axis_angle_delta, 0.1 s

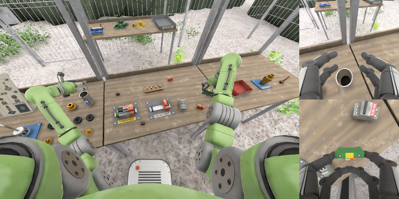R 567 -417 146, 0 0 -100, -46 -89 0, 56, tips 18 -35 146, 18 38 146, -18 5 138, -18 -4 138. L 587 466 214, 82 -6 -57, -8 -100 -1, 54, tips 18 35 147, 18 -35 146, -18 -35 146, -18 35 147. Base. Head 0 54. Camera 107 -1 713, 58 0 -81, 0 -100 0

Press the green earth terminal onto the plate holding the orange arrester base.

right position: -0.6 4.9 -0.2; rotation: 0.00 0.00 1.00 18.0; gripper: 4.2; thumb: 0.0 5.2 -2.8; index: 0.0 -6.8 -4.5; middle: 0.0 -3.3 -2.6; ring: 0.0 3.3 -2.6
left position: 0.0 0.1 0.0; gripper: 5.4; thumb: 0.0 0.0 0.0; index: 0.0 0.0 0.0; middle: 0.0 0.0 0.0; ring: 0.0 0.1 0.0
base: 0.0 0.0 0.0
